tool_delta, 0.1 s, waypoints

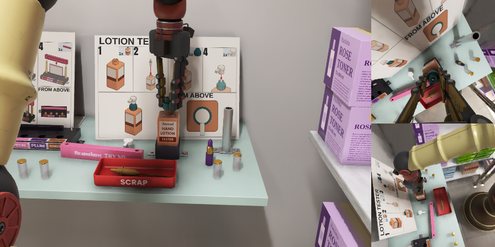R -35 332 956, 0 100 1, 85 1 -53, 30. Camera 487, 1 38 92, 100 -2 0

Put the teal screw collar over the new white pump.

R499500504499500500507
